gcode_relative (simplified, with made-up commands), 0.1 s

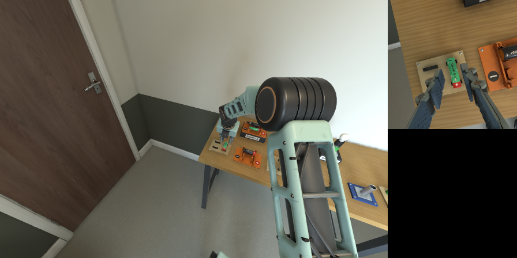R 590 339 82, 35 5 -94, 14 -99 0, 33. Base. Camera -9 179 699, 63 39 -67, 53 -85 0

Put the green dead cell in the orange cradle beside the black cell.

G91 G1 X-0.2 Y0.3 Z-7.2 A-0.1 B0.2 C0.0 S32.7
